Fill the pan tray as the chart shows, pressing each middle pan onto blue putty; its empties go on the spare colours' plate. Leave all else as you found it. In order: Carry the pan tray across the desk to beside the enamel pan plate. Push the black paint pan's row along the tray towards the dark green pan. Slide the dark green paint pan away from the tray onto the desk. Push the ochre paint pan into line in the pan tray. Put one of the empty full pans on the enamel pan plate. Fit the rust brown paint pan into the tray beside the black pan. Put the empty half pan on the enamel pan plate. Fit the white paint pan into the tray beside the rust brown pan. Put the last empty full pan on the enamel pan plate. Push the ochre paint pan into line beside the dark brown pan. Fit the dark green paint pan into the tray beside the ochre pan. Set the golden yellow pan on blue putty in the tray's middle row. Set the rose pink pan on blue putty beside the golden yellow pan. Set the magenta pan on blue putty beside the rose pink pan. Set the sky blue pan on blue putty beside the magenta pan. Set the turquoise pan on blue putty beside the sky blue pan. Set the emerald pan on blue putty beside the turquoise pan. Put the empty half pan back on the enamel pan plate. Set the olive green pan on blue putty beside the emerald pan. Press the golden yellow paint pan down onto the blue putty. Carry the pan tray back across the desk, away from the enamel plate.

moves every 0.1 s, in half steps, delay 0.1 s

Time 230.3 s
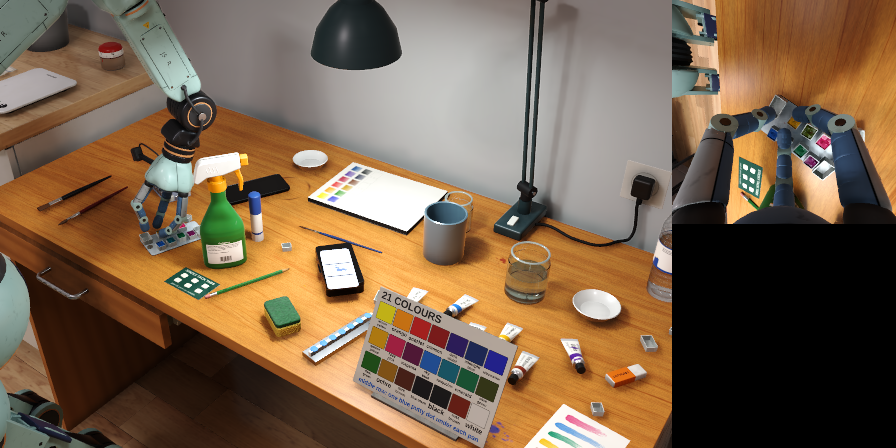C535 R407711556465591479578541547023t500480647i517510646m483510647e398576544

R500506500
hold
hold
R502500502t500505500i496498500m505497500
R502502502
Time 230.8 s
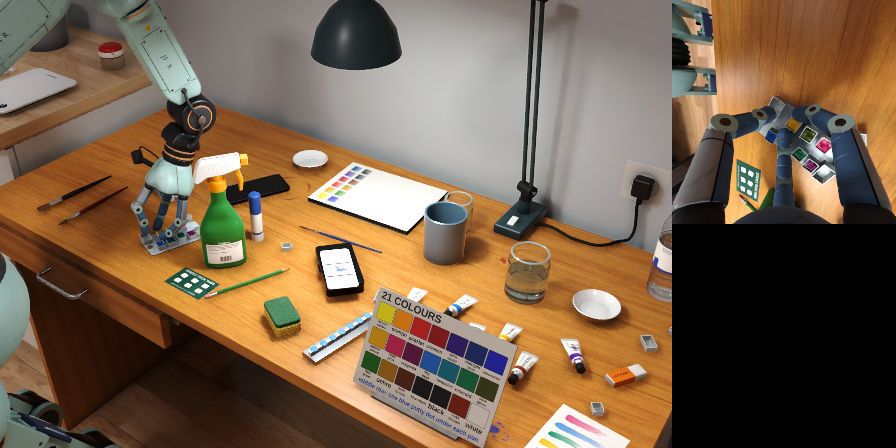C535 R407712556465591479579541547023t500480647i517510646m483510647e398577544

Rt500505500i496498500m505497500
Rt500501500i499500500m502499499
R502500502t500503498i495498497m506497496
Rt500504497i493497496m508496495
Rt500505498i492496496m508496496
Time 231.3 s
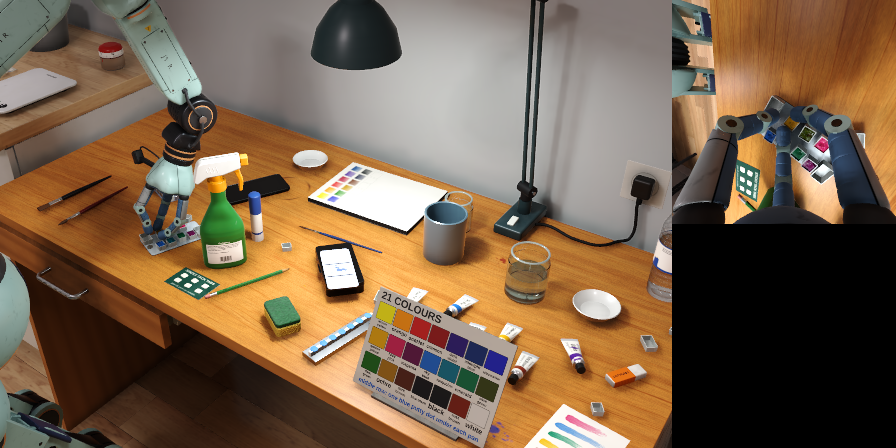C535 R407712557465591479579541547015t500486646i515508647m486507647e398578544

Rt500503499
R502500500
R502496500
R500484500
R498474496500498500500
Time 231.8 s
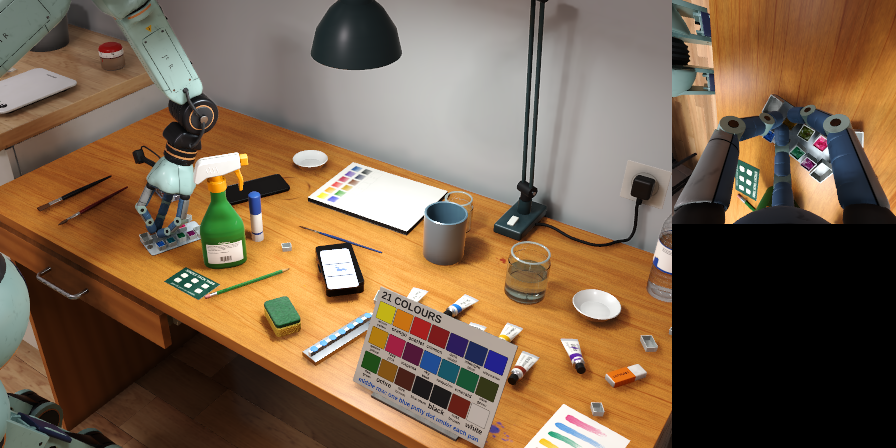C535 R408712557465591479579541547009t500490644i514505645m488504645e398578544

R496474480498486498500
R494478458496470496500
R492474436496454494500
R492470420496444494500
R496466408496438494500
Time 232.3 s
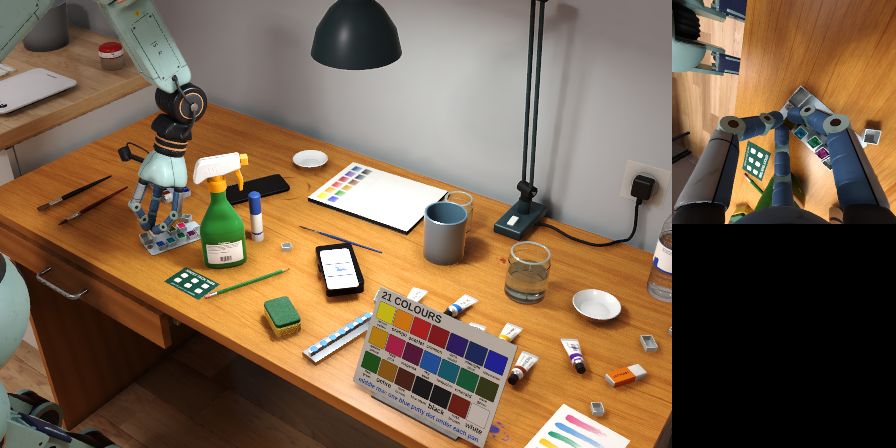C535 R407705548473592471568540561009t500490644i514505645m488504645e394570541

R502464402498436494500
R510466398500438496500
R522468398502444498500
R540474404502454504500
R556482412502464508500
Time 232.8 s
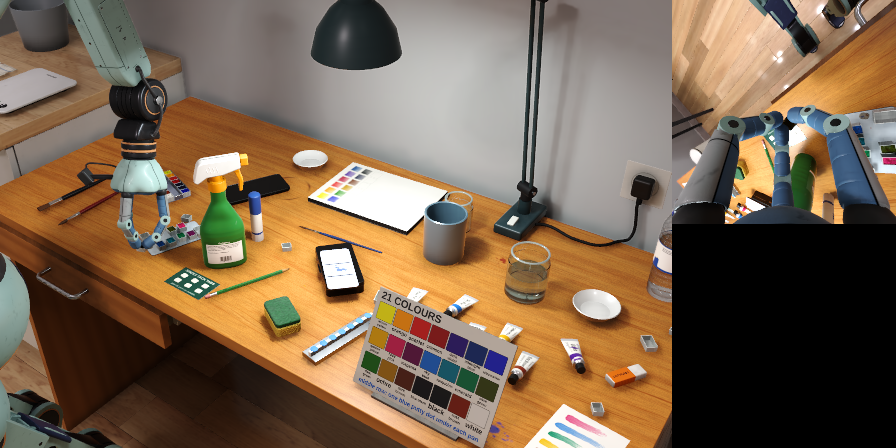C535 R409696521496593463526537589009t500490644i514505645m488504645e387556529

R572486420500472510500
R582486428498478508500
R590484436496480504500
R592484442494482500500
R596486446494484496500
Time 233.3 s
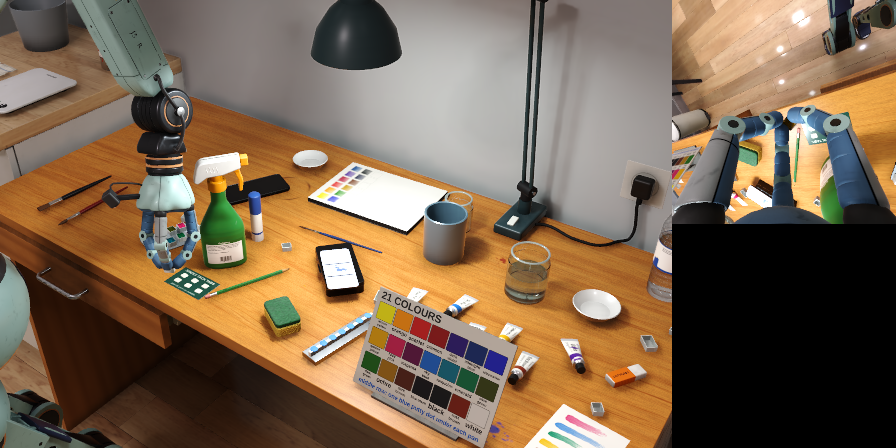C535 R429691500499593463499537593009t500490644i514505645m488504645e393554516

R598492450494484496500
R600500454496482496500
R602510458496480496500
R602520462496478498500
R600528464498478498500
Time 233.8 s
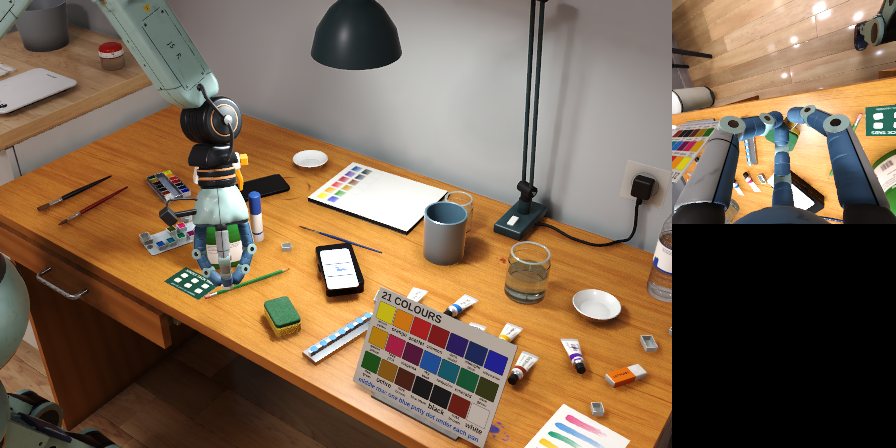C535 R456690487507592460484540590009t500490644i514505645m488504645e403560509

R590534468500478498500
R578534474500478500500
R560528482500482500500
R542522488500488498500
R522512494500494498500
